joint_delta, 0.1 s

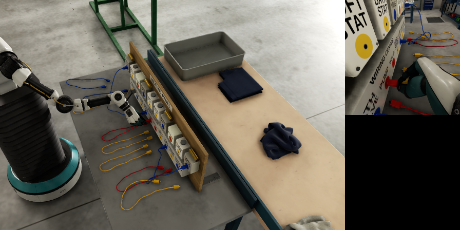R joints 31 39 54 -13 -62 120, 506 -714 68, 58 -27 -77, -43 -90 0, 0, tips 14 38 124, 17 54 126, 6 43 72, -10 40 64, -21 39 58. Torso joints 369. Base. Camera -287 -1764 1506, 48 49 -72, 74 -67 4

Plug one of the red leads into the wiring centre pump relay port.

R531482462461498521500t505526488i505474487m500500497r500500497l501500497 B500500500
